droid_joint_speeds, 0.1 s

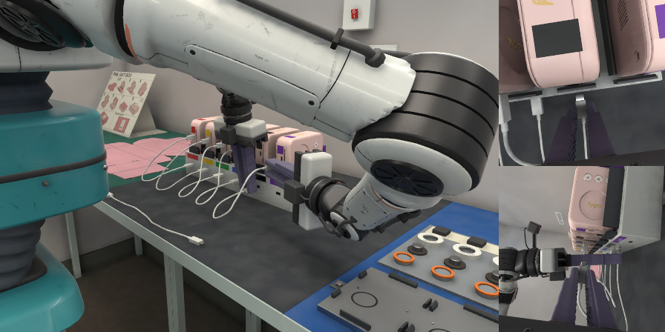R joints 53 56 -95 91 -158 -42 -55, 476 -89 126, 33 95 0, 0 0 -100, 12. L joints 91 12 -113 81 -95 64 -109, 526 34 45, 18 0 -98, -2 -100 0, 15. Torso joints 387. Base. Camera -84 -599 349, 67 69 -28, 72 -70 0

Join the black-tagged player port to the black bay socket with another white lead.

[0.00, 0.00, 0.00, 0.00, 0.00, 0.00, 0.00, 1.00, -0.02, -0.02, 0.01, -0.10, 0.03, 0.00, -0.08, 1.00, 0.000, 0.000, 0.000, 0.00]
